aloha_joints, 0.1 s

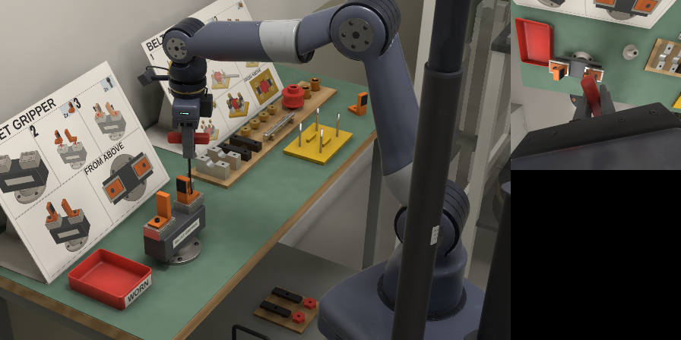R joints -33 29 71 1 79 159, 462 260 1109, 1 1 -100, 81 -59 0, 17. Torso joints 530. Base. Camera -770 936 1934, 70 -47 -53, -56 -83 1
[-0.569, 0.500, 1.242, 0.009, 1.387, 2.773, 0.16, 0.530, 0.000, 0.000, 0.000]

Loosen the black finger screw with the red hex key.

[-0.567, 0.506, 1.241, 0.012, 1.387, 2.466, 0.00, 0.530, 0.000, 0.000, 0.000]
